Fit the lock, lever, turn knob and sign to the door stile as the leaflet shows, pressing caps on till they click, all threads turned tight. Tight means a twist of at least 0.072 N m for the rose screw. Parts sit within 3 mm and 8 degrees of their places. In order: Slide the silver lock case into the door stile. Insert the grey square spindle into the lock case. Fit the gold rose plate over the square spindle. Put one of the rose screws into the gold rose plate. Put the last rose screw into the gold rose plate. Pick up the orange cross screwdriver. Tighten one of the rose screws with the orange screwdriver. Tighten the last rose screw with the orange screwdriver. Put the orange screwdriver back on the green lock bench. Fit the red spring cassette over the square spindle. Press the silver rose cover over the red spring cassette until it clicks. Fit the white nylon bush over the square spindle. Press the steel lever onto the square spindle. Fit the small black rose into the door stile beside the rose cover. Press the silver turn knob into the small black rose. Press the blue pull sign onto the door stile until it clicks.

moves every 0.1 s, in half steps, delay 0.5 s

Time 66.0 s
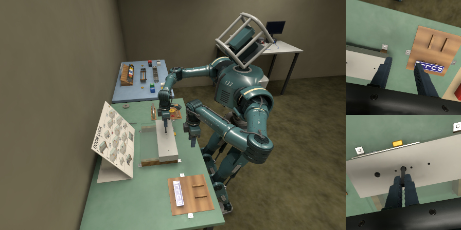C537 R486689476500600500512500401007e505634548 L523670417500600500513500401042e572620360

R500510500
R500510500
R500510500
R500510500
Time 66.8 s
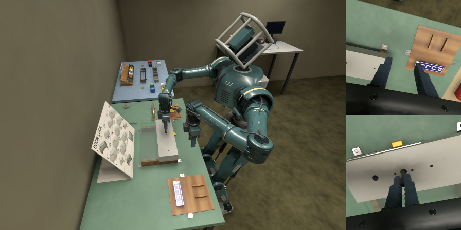C537 R486694477500600500512500401007e506636548 L523670417500600500513500401042e572620360

R500500500
hold
hold
hold
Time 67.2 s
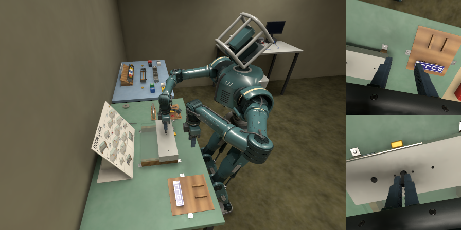C537 R486696477500600500512500401007e506637548 L523670417500600500513500401042e572620360

hold
hold
R500500500500500500515
hold
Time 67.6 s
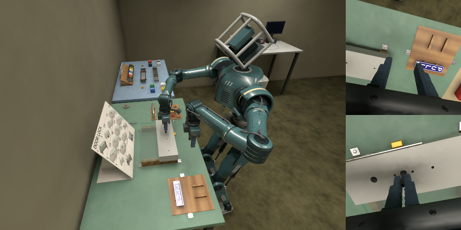C537 R486696477500600500512500401007e506637548 L523670417500600500513500401042e572620360

hold
hold
hold
hold
hold
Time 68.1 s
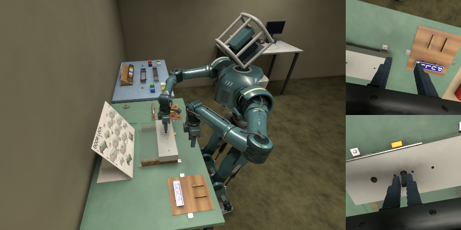C537 R486696477500600500512500401017e506637548 L523670417500600500513500401042e572620360

hold
R500476500
R501452506
R505450539
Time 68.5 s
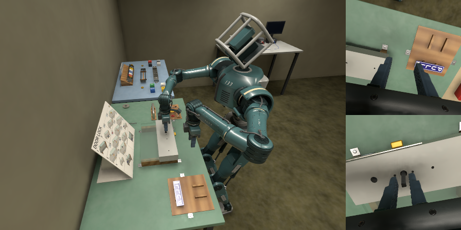C537 R486696477500600500512500401022e506637548 L523670417500600500513500401042e572620360

R506466573500500500540
R507492596500500500540
R510512602500500500540
R512524605502500498533
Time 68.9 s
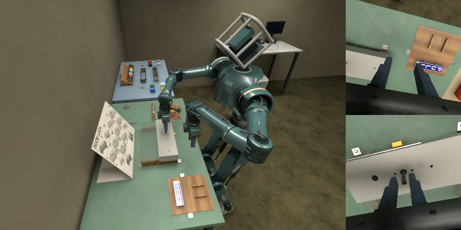C537 R486692477500600500512500401022e506636548 L523670417500600500513500401042e572620360

R510526604
R510526604
R510526604500500500500
R510526604
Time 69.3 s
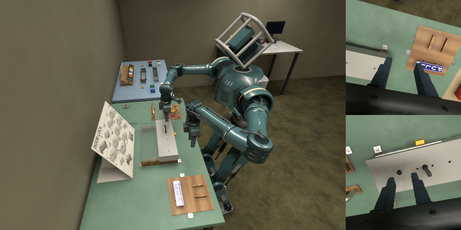C537 R488687493499600499512499401035e507633562 L523670417500600500513500401042e572620360

R510524602
R510524602
R510526604
R510526604
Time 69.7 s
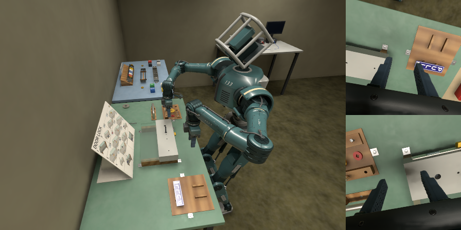C537 R491692516500600500512500401064e515635583 L523670417500600500513500401042e572620360

R510528602502498500500
R508530590
R507534572
R504536543
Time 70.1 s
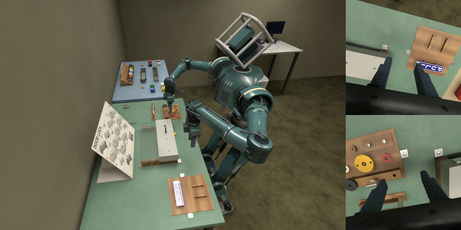C537 R494698539500600499512499401064e529635601 L523670417500600500513500401042e572620360

R502534516
R500520502
hold
hold
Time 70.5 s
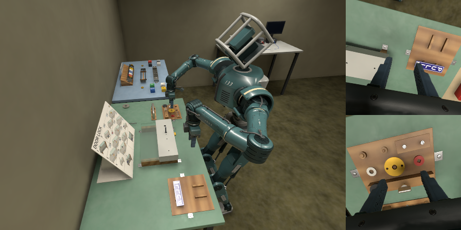C537 R496704560500600500513500401064e544634613 L523670417500600500513500401042e572620360

R500500500
R500502500
R500514500
R500528500
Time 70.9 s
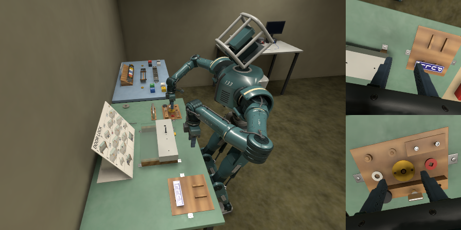C537 R496710563500600500513500401064e547635614 L523670417500600500513500401042e572620360

R500538500
R500540500e493508495
R500532500e489504492
R500522500
R500512498
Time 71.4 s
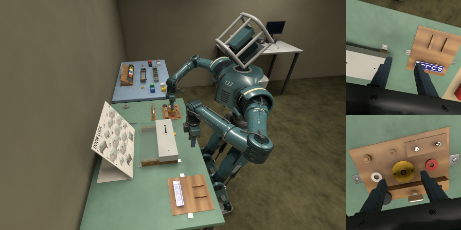C537 R496712563500600500513500401064e546635614 L523670417500600500513500401042e572620360

hold
R500500500
R500498500498500500460
R500498500498500500460
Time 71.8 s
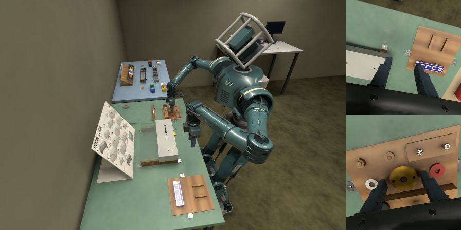C537 R496720564500600501513501401064e545637613 L523670417500600500513500401042e572620360

R500500500500500500460
R500500500500500500460
R500500500500500500490
R500500500500500500490
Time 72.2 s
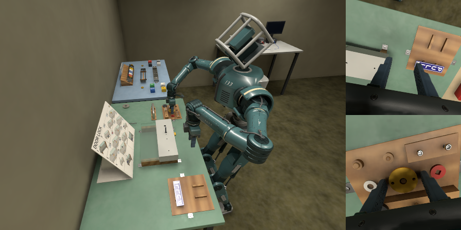C537 R496721563500600500513500401064e544638613 L523670417500600500513500401042e572620360

R500500500500500500490
hold
hold
hold
hold
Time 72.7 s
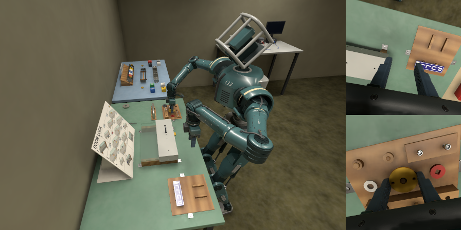C537 R496720563500600500513500401050e544637613 L523670417500600500513500401042e572620360

R500478500
R498454498
R495438475
R493436449
R486446427
R485460415
R484470407
R485474405
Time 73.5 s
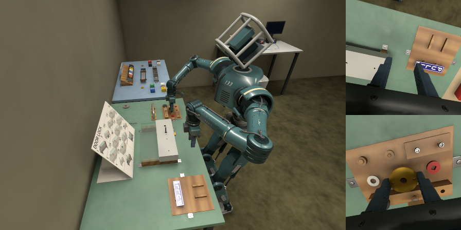C537 R496714563500600500513500401050e545636614 L523670417500600500513500401042e572620360

R484474407
R484474407e439496431
R484474407
R484476407
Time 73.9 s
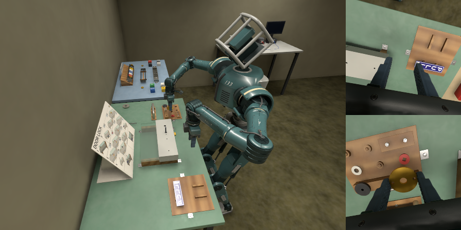C537 R494704548500600500513500401050e536636608 L523670417500600500513500401042e572620360

R484476407
R484474407
R484474407
R485474405
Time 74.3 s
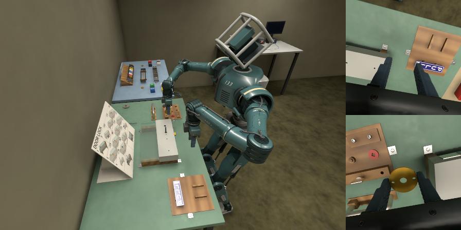C537 R489698525500600500513500401050e523636594 L523670417500600500513500401042e572620360

R486474407
R486476409
R485482415
R488488428
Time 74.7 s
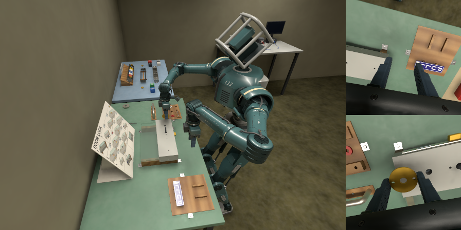C537 R486692505500600500513500401050e512636577 L523670417500600500513500401042e572620360

R492504453
R497516477
R499514494
hold
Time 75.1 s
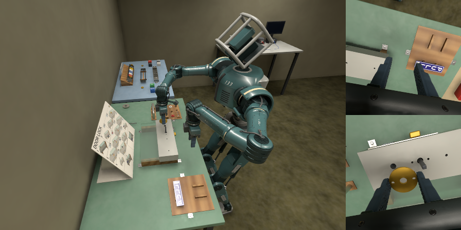C537 R482687484500600500513500401050e506634557 L523670417500600500513500401042e572620360

hold
hold
R504500501
R508500501
